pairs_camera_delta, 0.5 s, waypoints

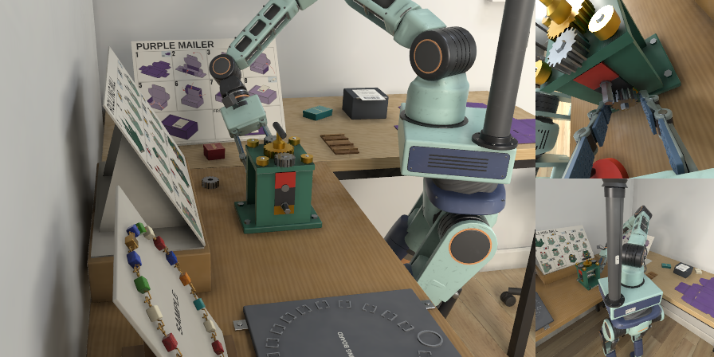R 0 -13 1423, 36 88 -31, -93 37 -5, 48. Base. Camera 633, 3 -91 -41

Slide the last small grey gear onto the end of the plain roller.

position x=-10 y=-24 z=+20 rotation rx=+3.4 ry=+6.9 rz=-0.3
